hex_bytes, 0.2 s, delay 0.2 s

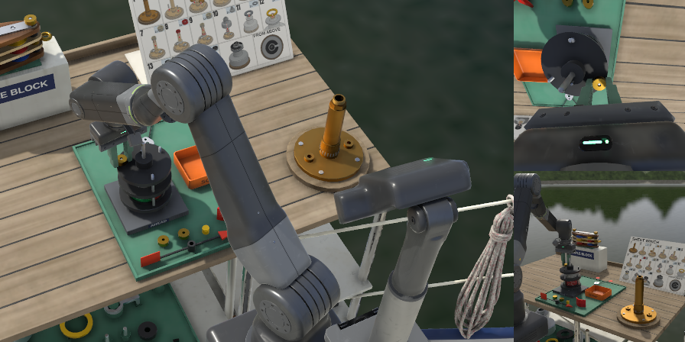R -205 1416 1239, 0 100 0, -82 0 -58, 23. Base. Camera 1580, 5 76 65, 100 -6 0

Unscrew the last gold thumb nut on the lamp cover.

8008067FD80280299FA67800800800
